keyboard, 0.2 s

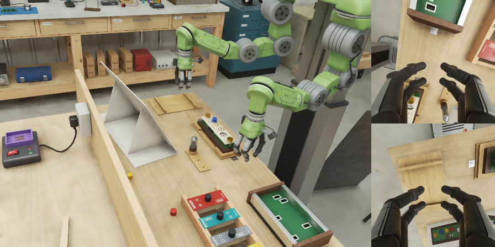R 42 711 1439, 0 100 0, 28 0 -96, 33, tips 18 -24 146, 18 24 147, -18 24 147, -18 -24 147. L 280 713 930, 1 100 0, -77 0 -64, 28, tips 18 22 146, 18 -22 147, -18 -22 147, -18 22 147. Base. Camera 837, 4 54 84, 100 -8 0

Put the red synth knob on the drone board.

R> x1 L> d1 s5 i1
